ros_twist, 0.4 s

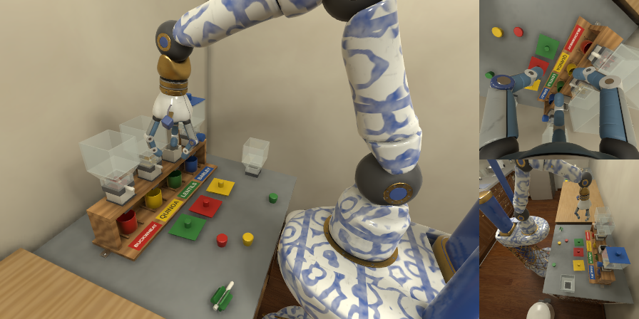R 542 16 305, 11 0 -99, 99 -6 11, 53, tips 0 -37 147, 29 17 147, -29 16 147. Base. Camera 211 476 609, 27 -82 -51, -93 -35 7

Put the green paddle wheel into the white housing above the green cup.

twist: {linear: {x: -0.155, y: 0.099, z: -0.140}, angular: {x: 0.01, y: 0.09, z: -0.10}}
gripper: {position: 0.034}
thumb: {thumb_x: 0.000, thumb_y: 0.023, thumb_z: -0.004}
index: {index_x: -0.025, index_y: -0.014, index_z: -0.006}
middle: {middle_x: 0.026, middle_y: -0.014, middle_z: -0.006}
cmd_vel: {linear: {x: 0.000, y: 0.000}, angular: {z: 0.000}}
